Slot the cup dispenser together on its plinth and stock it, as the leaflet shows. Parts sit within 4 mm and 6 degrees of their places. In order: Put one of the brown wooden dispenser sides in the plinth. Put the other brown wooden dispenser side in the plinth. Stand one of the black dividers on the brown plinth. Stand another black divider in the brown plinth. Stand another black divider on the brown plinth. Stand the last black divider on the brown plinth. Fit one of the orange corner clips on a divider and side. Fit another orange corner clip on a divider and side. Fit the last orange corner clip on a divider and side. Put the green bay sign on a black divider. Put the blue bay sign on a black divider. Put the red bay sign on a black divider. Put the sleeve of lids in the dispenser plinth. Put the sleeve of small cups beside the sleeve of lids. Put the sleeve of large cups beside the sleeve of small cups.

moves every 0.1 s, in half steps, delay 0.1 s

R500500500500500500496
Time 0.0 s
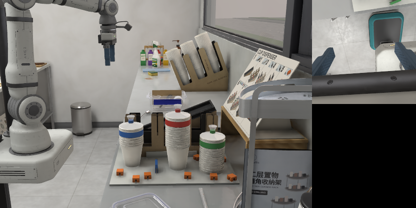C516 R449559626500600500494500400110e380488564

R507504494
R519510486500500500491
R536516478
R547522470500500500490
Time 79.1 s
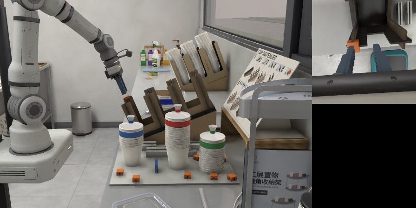C516 R464591623535594500499500400033e386489570

R518498392498500511500
R517498390498500511500
R517498390498500511500
R517498390500502510500
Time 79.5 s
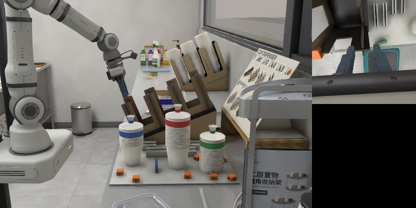C516 R467590600527596500499500400033e380488563

R517498390500502510500
R517498388498500511500
R519498390498500511500
R519498390498500511500
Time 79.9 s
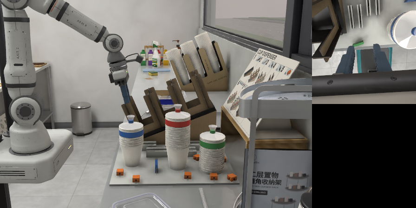C516 R471590577520598501499501400033e378488562

R519500388498500511500
R517498388498500511500
R517498388498502511500
R519502388498502511500
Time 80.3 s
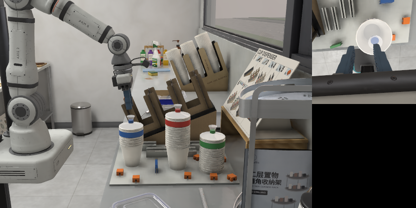C516 R474589554512599501499501400033e384488561

R519512389498500511500
R518524392498500511500
R517544400498500509500
R516564413498500509500
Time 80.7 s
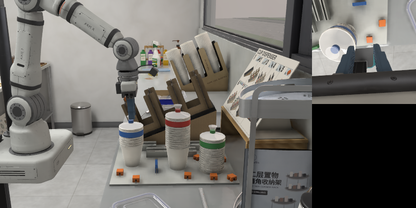C516 R477593531505600501498501400033e395490557

R512584434497500507500
R508598451497502505500
R504600472
R503592487
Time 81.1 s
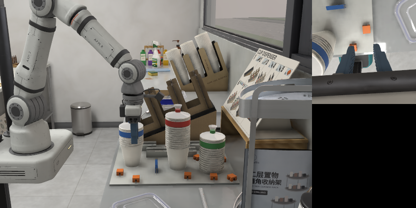C516 R479611518500600500498500400033e410494548

R501568496
R500544498
R500520500500500500500
hold
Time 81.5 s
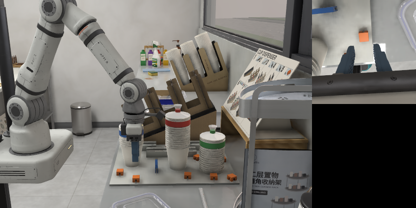C516 R480624517500600500498500400033e419499544

hold
hold
hold
R500510500
R500524500500498500500
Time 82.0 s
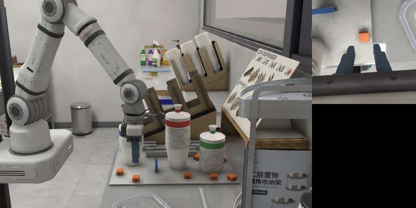C516 R480624518500600500498500400033e420499544

R500544500
R500556500
R500556500
R500548500
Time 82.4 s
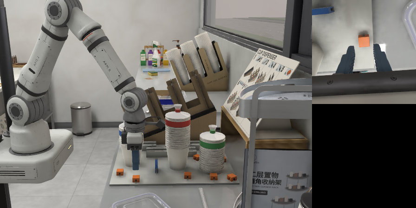C516 R480632518500600500499500400033e425502542

R500538500
R500526500
R500514500
R498504500
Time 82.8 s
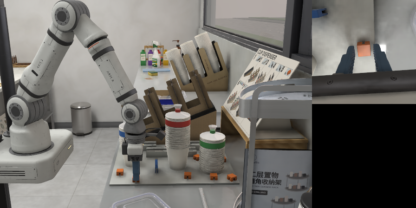C516 R480641518500600500499500400033e430506539

hold
R500498500500498500467
hold
R500500500500500500500
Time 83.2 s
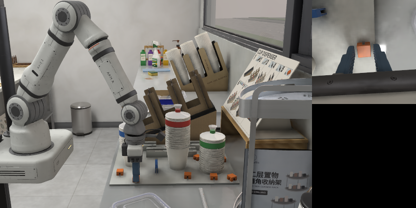C516 R480641518500600500499500400033e431506539

hold
hold
hold
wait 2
R500486500
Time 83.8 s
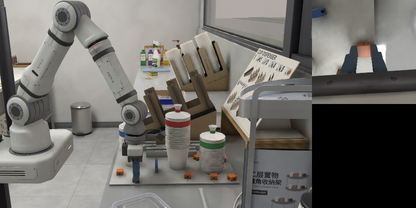C516 R480641518500600500499500400023e431506539

R500468500
R498440500
R498416500
R500396500
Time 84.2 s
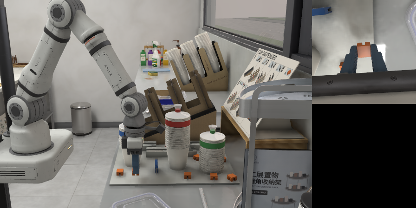C516 R480632518500600500499500400023e426503541

R500388500
R499388504
R497390513500500498500
R492394530499500496500
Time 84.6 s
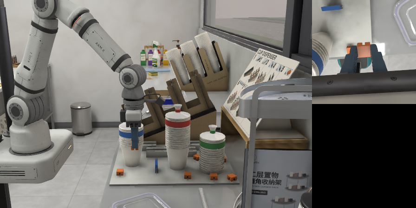C516 R480609518500600500499500400023e412495547

R488402550501500496500
R486418568501500494500
R483434583500500490500
R480452596501500487500
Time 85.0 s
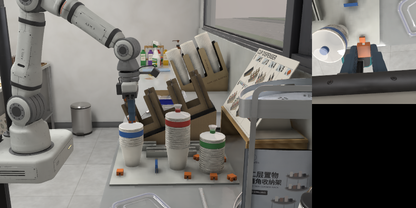C516 R477590530505600499499499400023e397490555

R478464605501500487500
R478478607501500487500
R478486609501498487500
R476494609501498487500
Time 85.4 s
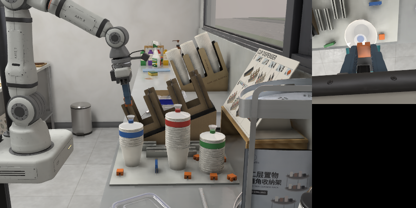C516 R473583552515599499499499400023e381488561

R478502609501500485500
R478512609503500485500
R478520609503500487500
R478526609501500487500
